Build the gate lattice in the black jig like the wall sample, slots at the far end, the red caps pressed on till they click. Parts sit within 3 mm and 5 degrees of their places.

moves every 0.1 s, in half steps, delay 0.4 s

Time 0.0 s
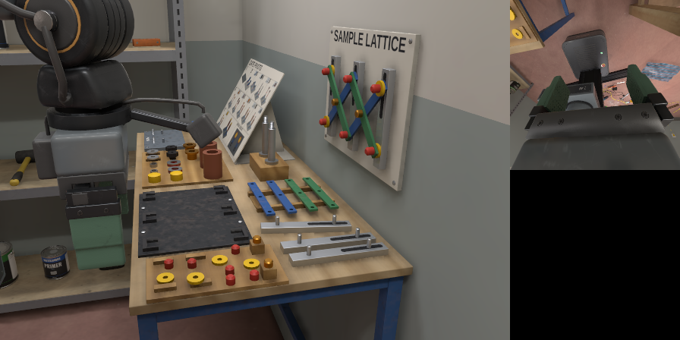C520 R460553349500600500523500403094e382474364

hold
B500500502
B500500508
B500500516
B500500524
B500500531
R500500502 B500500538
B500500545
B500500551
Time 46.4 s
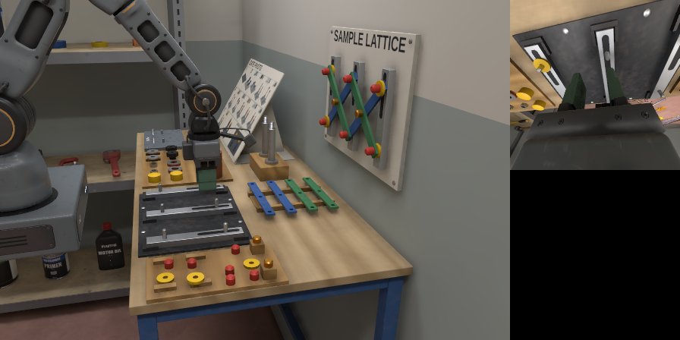C520 R468595482500600501523501403036e413483468

R506500391
R506500390500500502500
R506502390
R506502391
R505504395
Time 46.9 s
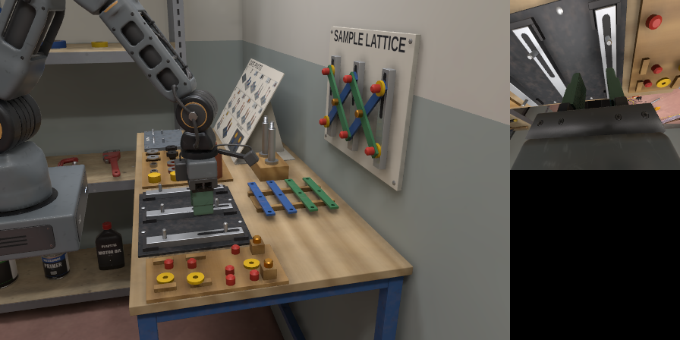C520 R469595452500600501523501403036e413483456

R504510403
R504514426
R504516452
R502514478
R501510492
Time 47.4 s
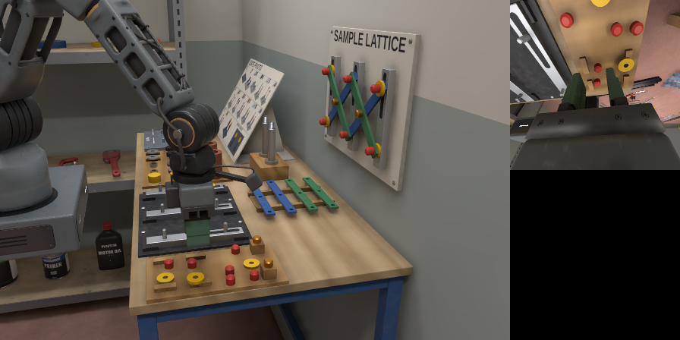C520 R471595422500600501523501403036e415486443

hold
hold
hold
hold
hold
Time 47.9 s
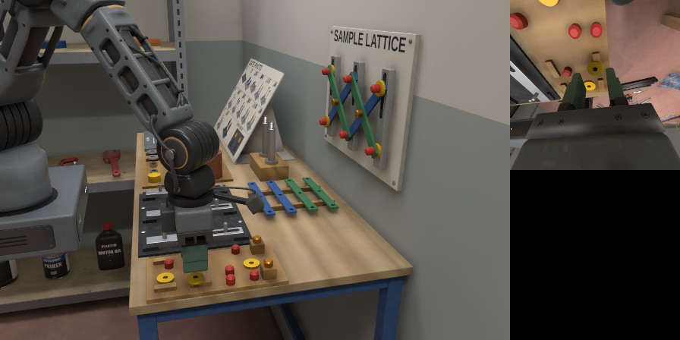C520 R471599410500600501523501403036e418489437

R500516502
R500532502498500498500
R502532500
R500524500
R500514500
R500508500
R500504500
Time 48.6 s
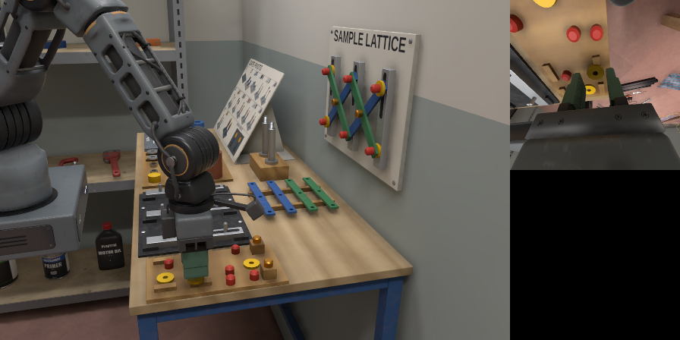C520 R471602411500600500523500403036e420491436

hold
hold
R500500500500500500464
hold
hold
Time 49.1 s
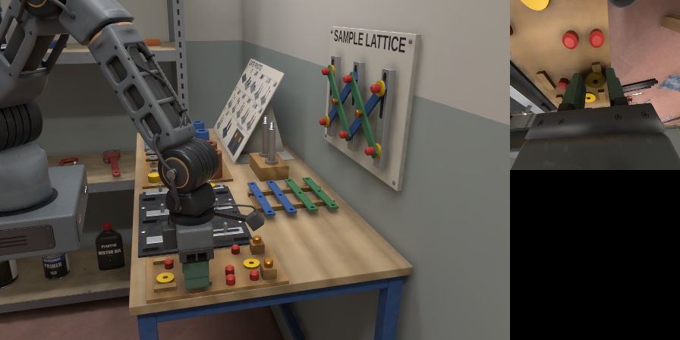C520 R471606411501600500523500403036e422493435

hold
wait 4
R500472500
R495446505
R478450537
R460468570
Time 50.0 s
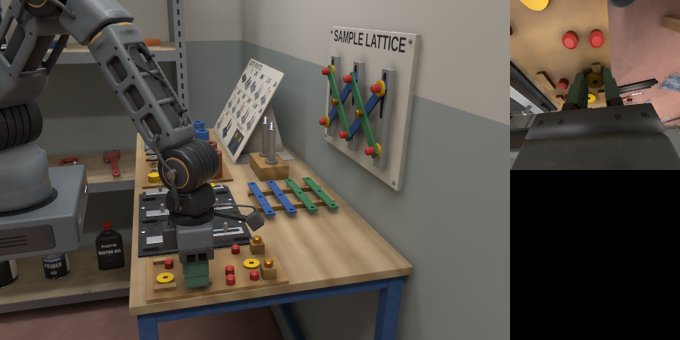C520 R471606411501600500523500403027e422493435

R449484589
R446496592
R449504589502500502500
R452506581
R463508563
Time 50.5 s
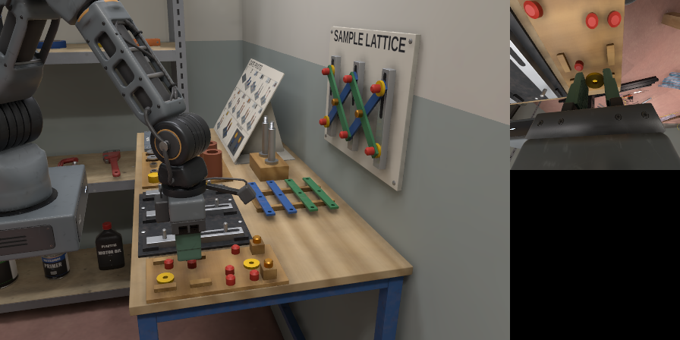C520 R467597419501600500523499403027e413485442

R477510543
R489510520
R497508506
hold
hold
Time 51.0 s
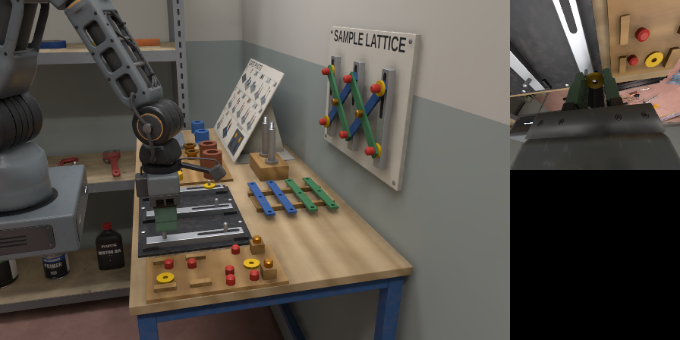C520 R453597441500600500523500403027e405479452

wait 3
R500502500
R500506500
R500510500
R500510500500500498500
R500510500
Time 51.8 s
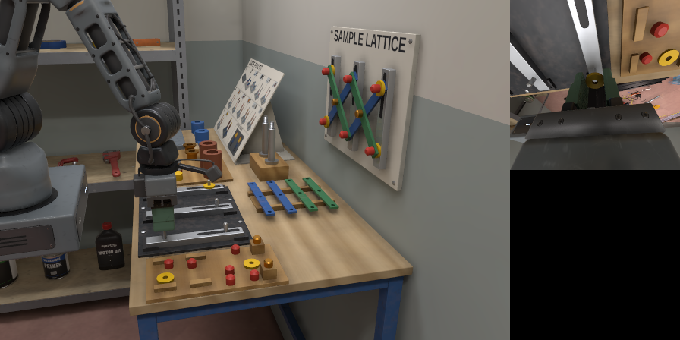C520 R452599444500600500523500403027e406479453

R500510500
R500512500
R500512500
R500510500
R500510500
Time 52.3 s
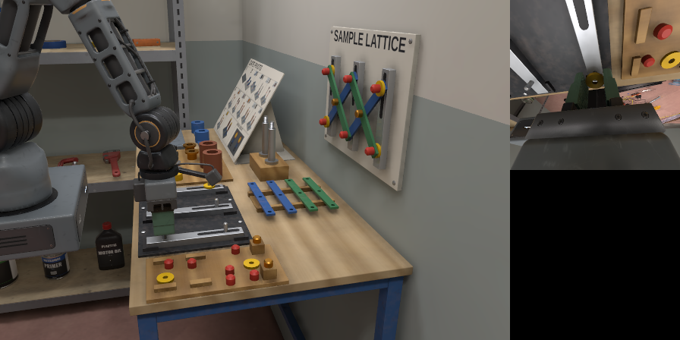C520 R452601444501600500523500403027e407480452

R500512500
R500510500
hold
hold
R500500500500500500510
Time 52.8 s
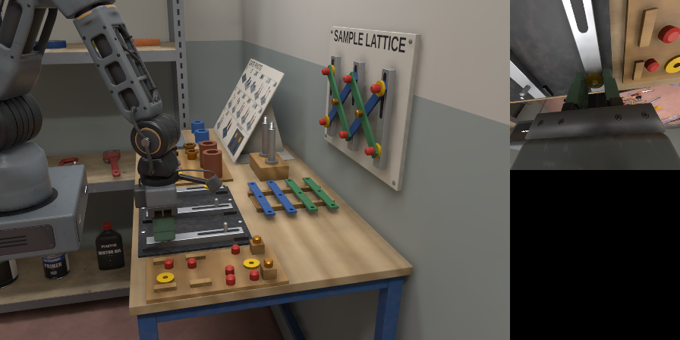C520 R452604444501600500523500403027e410481452

R500500500500500500509
hold
hold
hold
hold
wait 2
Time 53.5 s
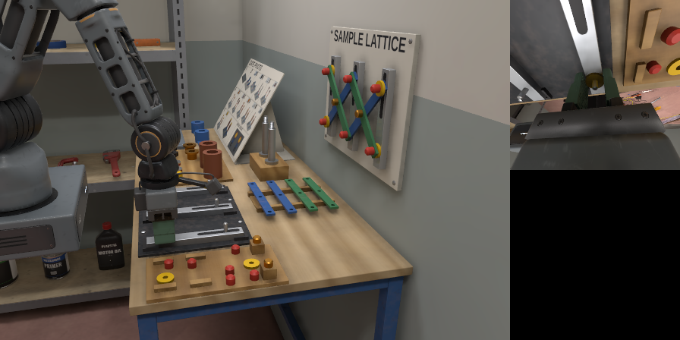C520 R452606444501600500523500403031e411482451

R500476500
R503452505500502500500
R524450528500518500500
R548464553500536500492
R562482565500548500500
R562496567500556500500
R560500567502560500500
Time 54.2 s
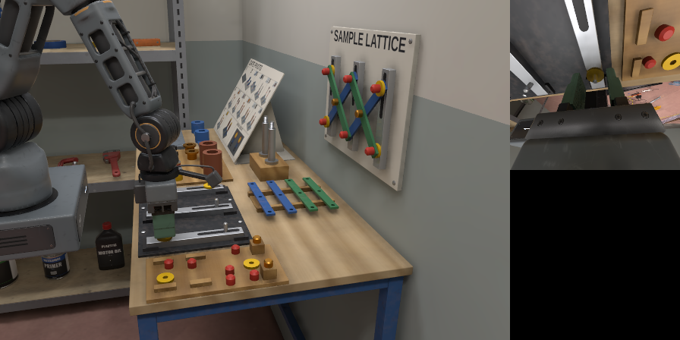C520 R452600444501600500522500403036e407480453

R557502562502560500500
R553502559500560500500
R551500557500560498500
R551500557500562498500
R553500557502562498500
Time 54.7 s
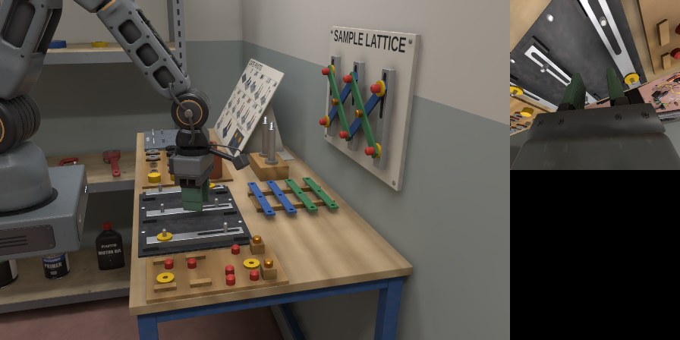C520 R468595461500600500476500403036e412482460

R557502560502560500500
R556502564500558500500
R558506566500554498500
R557510562500548498500
R543514546500534500500
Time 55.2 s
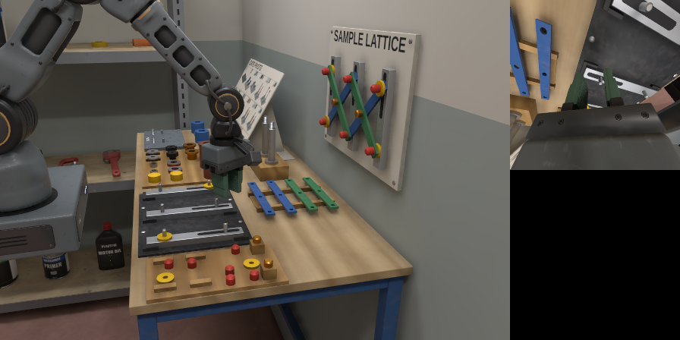C520 R482595477500600500426500432028e421488467

R527516531500520498500
R514512514
R504508503502502500500
hold
hold
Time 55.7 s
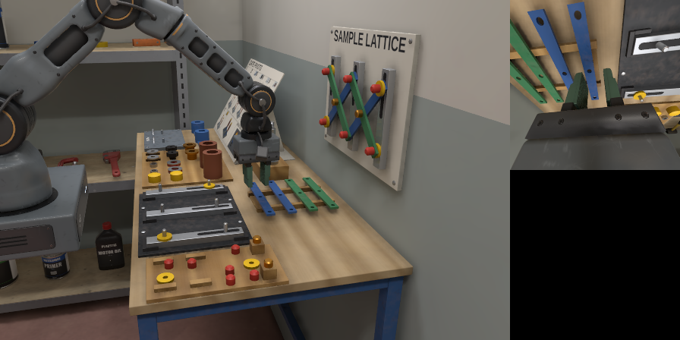C520 R497597494500600499404500473028e431499475

R500500500
hold
hold
R500518500
R500536500
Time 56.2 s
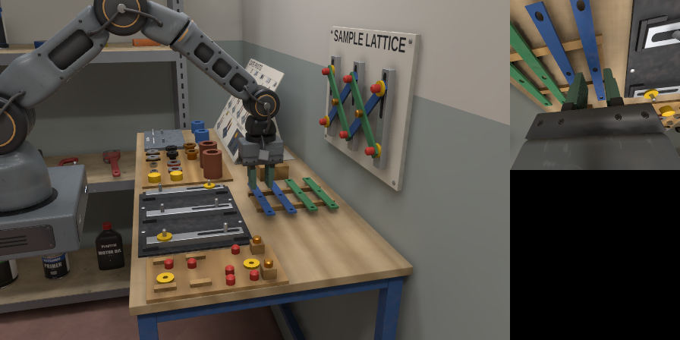C520 R499599496500600500403500477028e433501476

R500538500
R500528500
R500516500
R500508500
hold
hold
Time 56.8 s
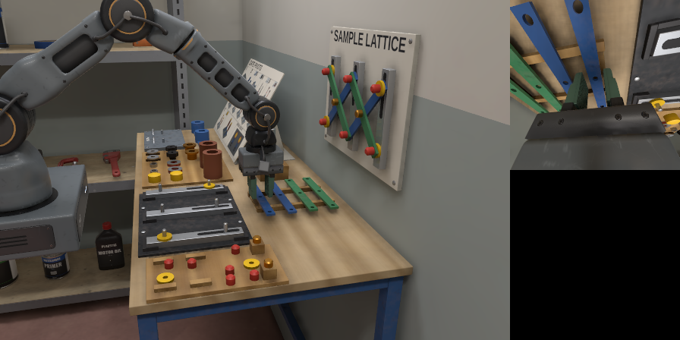C520 R499606496500600500403500477028e435504477

R500500500500500500472
hold
hold
hold
hold
hold
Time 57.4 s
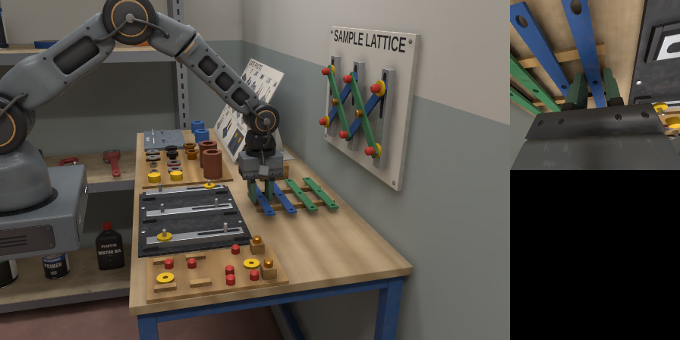C520 R499608496500600500403500477028e436505477

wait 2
R500476500
R494452499500498500500
R468444497500488500500
R440454494500474500500
R420472491500460500500
R409490489500448502500
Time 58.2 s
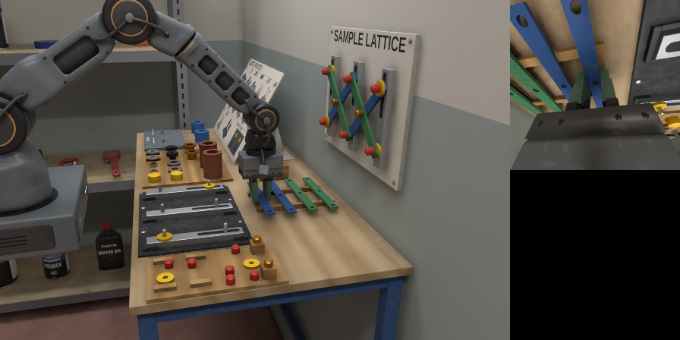C520 R499606496500600500403500477020e435504477

R406500491500442502500
R406500491500442500500
R409502489500448500500
R416504490500456502500
R436508494500470502500
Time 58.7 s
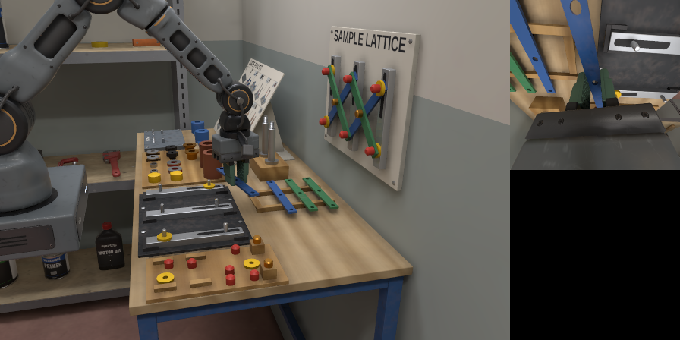C520 R482596494500600500414501449020e422490474

R458510495500482502500
R478510496
R494506499
hold
hold
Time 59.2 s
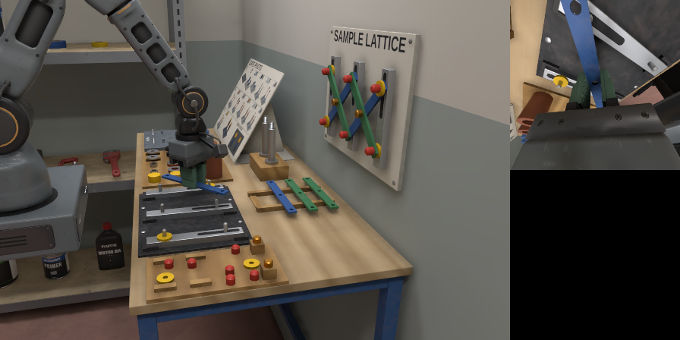C520 R459598491500600500445501417020e410482472

R500500500
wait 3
R500500500
R500504500
R500508500500498498500
R500510500
R500510500500500500500
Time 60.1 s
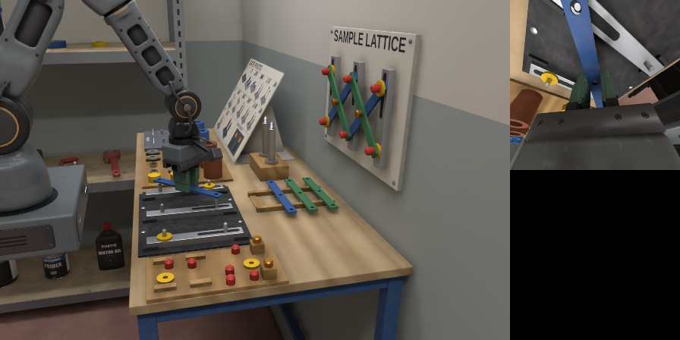C520 R456599491500600500447500415020e409482472

R500510500
R500510500
R500510500
R500510500
R500510500
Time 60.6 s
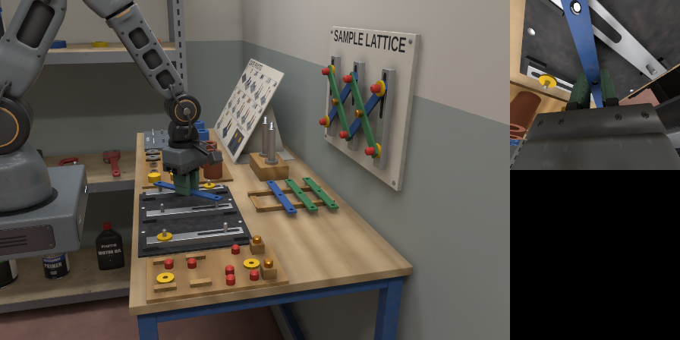C520 R456602491500600500448500415020e411483473

R500510500
R500508500
R500504500
hold
hold
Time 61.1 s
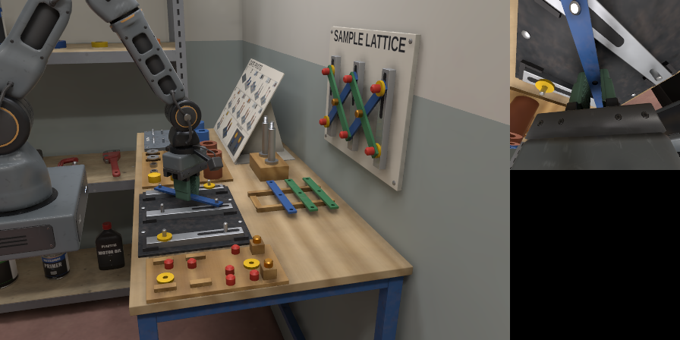C520 R456605491500600500448500415020e413484474

R500502500500500500510
R500502500500500500507
hold
hold
hold
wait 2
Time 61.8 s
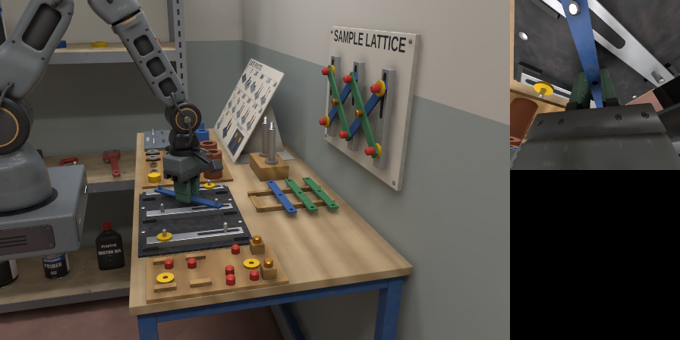C520 R456606491500600500448500415020e414485474

hold
R500474500
R506450501500502500500
R534448504500512500500
R567462509500522500500
R581480511500528500500
R579494511500532500500
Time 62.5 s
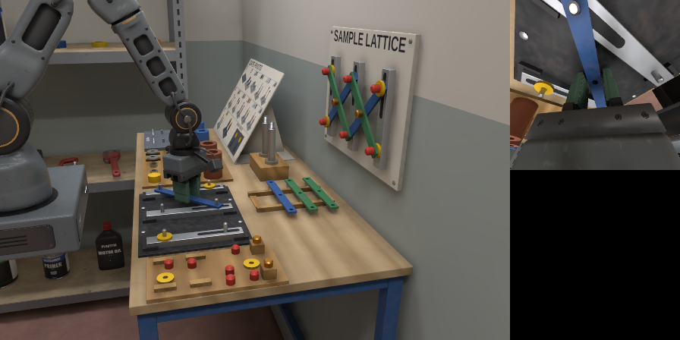C520 R456604491500600500448500415027e412484474

R575500510500534500500
R573500510500536500500
R569500509500534500500
R567500509500534498500
R571502510500534498500
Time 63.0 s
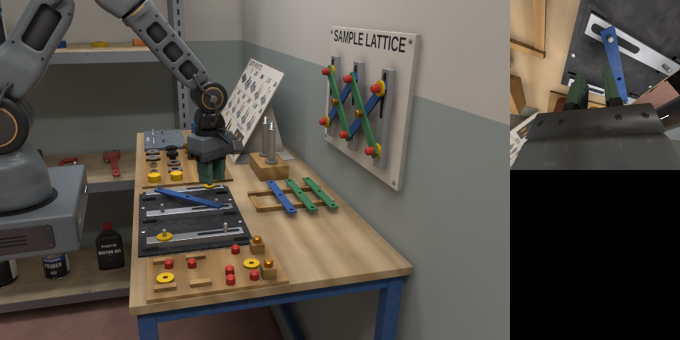C520 R473595493500600500431500427027e416486473

R573502510500534500500
R577506513500532500500
R577510511500528498500
R561514508500520498500
R540514505500512500500
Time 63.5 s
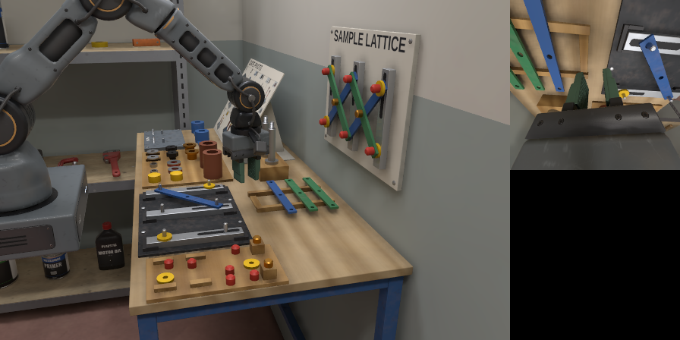C520 R493595496500600500411500454027e428496475

R520512503500506500500
R506508501
hold
hold
hold
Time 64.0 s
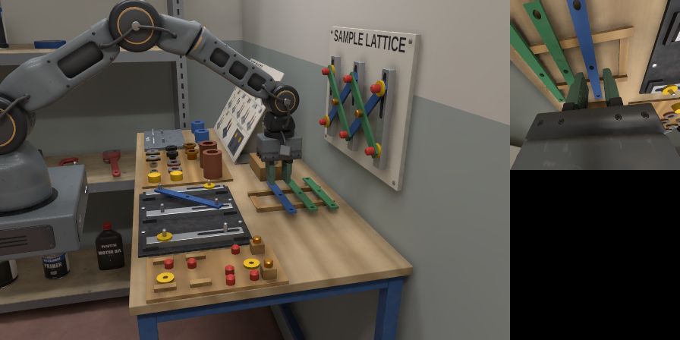C520 R510598499500600500403500476027e438510477

hold
hold
R500520500
R502538500
R502538500
R500528500
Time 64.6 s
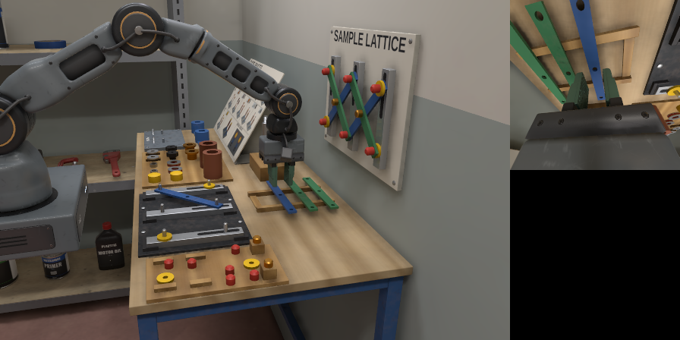C520 R511599499500600500403500477027e439511477

R498518500
R500510500
hold
hold
R500500500500500500473
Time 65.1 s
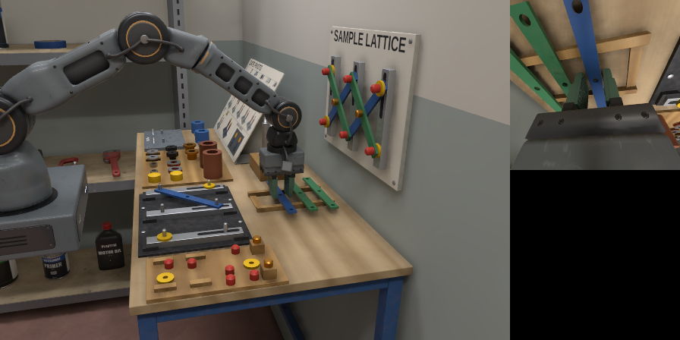C520 R511607499500600500403500477027e441515478

hold
hold
hold
hold
hold
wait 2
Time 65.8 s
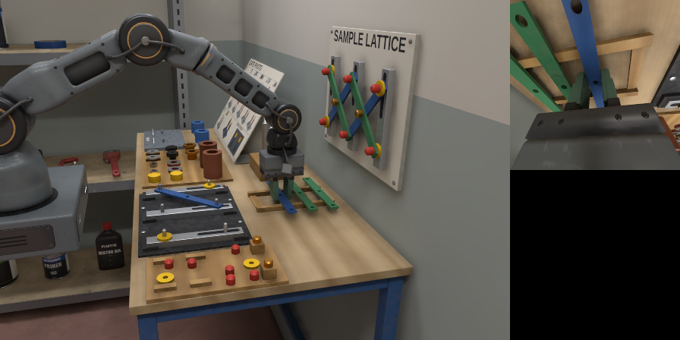C520 R511608499500600500403500477020e441515478

R500472500
R494448497500498500500
R471444479500490500500
R448456459500482500500
R434474447500474500500
R428490444500468500500
R432498448500464500500
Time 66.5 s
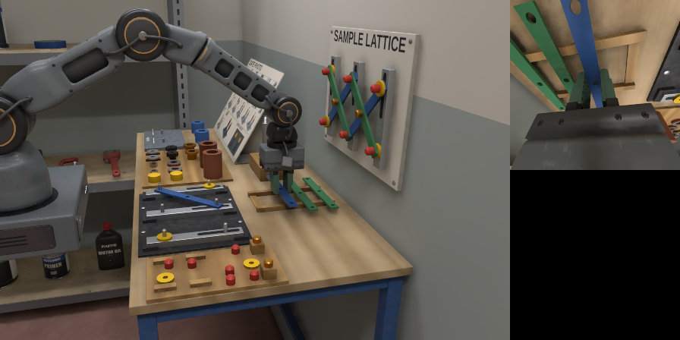C520 R511602499500600500403500476020e440512478

R435500451500464502500
R437500451500466502500
R439500451500466502500
R437498451500466500500
R435500449500466500500
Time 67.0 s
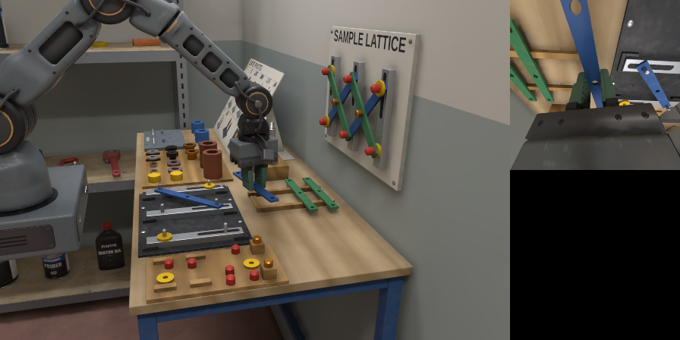C520 R494596485501600501412501452020e428495470

R432502448500468502500
R432506448500470502500
R446508459498478500500
R464510472498488500500
R484510487
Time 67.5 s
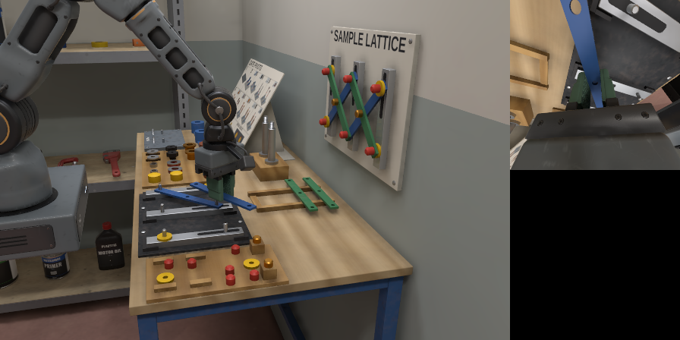C520 R476597471500600501433501426020e418486464

R497506495
R500502500
hold
hold
hold
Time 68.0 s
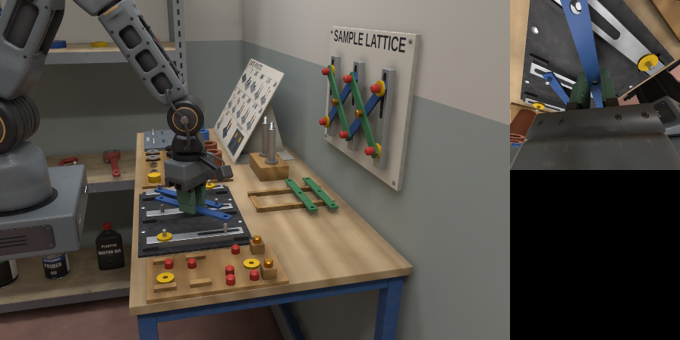C520 R463599462500600500447500415020e412482460

hold
R500502500
R502506500
R502508500
R500508500
R498510500
R498510500
R500510500
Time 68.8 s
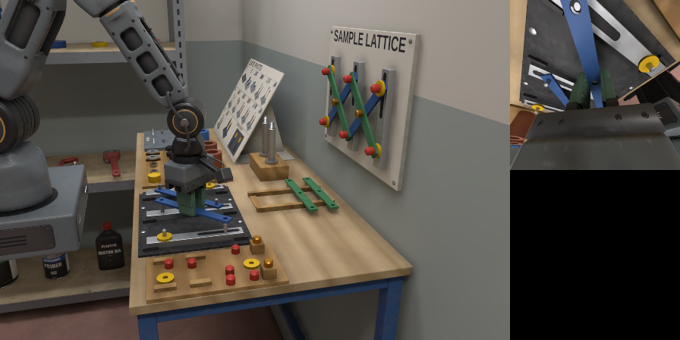C520 R463600462500600500447500415020e413483460

R500510500
R500510500
R500510500
R500510500
R500508500
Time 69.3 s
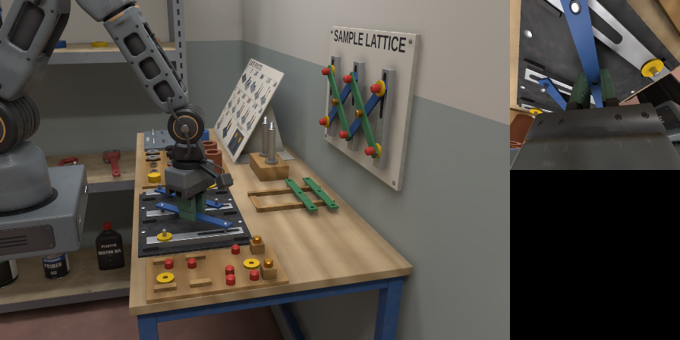C520 R463603462500600500447500415020e415484460

R500504500
hold
hold
R500500500
hold
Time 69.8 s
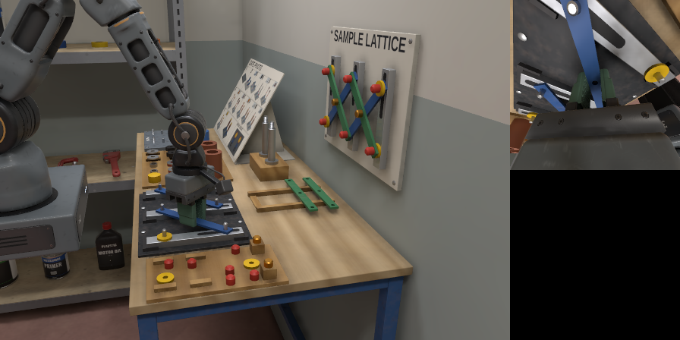C520 R463606462500600500447500415020e417485460

hold
hold
R500500500500500500510
R500500500500500500507
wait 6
R500474500
R505448495
R526448468500504500500
R551466439500510500510
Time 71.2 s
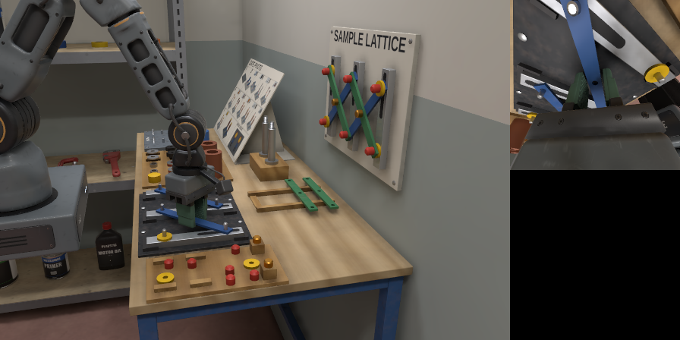C520 R463606462500600500447500415027e417485460

R565484424500516500500
R568496420500518500500
R570500418500518500500
R570502418500518500500
R566506422498516500500
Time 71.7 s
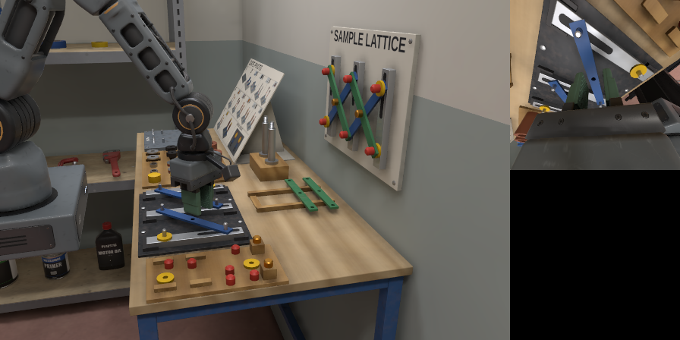C520 R469596455500600500444500417027e413483457

R560510429498514500500
R545514447500510500500
R530518464500506498500
R515514484
R505508495
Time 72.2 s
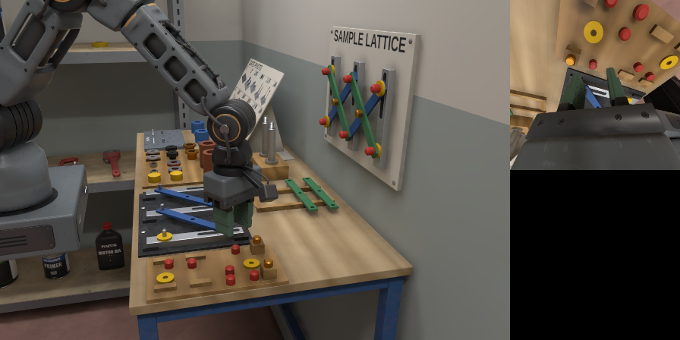C520 R488596433500600501431500428037e425492447

R500504500498500500500
hold
R500500502
hold
hold
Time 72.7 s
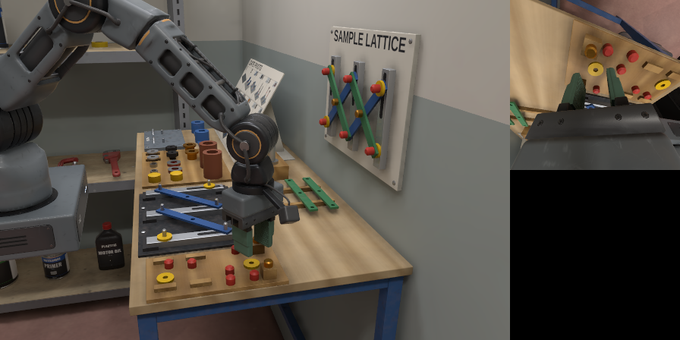C520 R495599424500600501427501432037e430499442

R500520502
R500538502
R500538502
R500528500
R498518500
